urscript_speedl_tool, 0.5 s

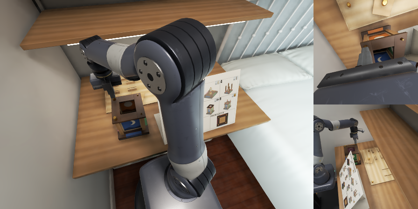R -203 452 395, -1 100 0, 96 1 28, 0. Base. Camera 655, 0 80 60, 100 0 0

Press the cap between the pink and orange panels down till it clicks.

speedl(in_tool([-0.002, 0.002, 0.032, 0.00, 0.00, 0.00]), a=5)
rq_move(255)
set_base([0.000, 0.000, 0.000])
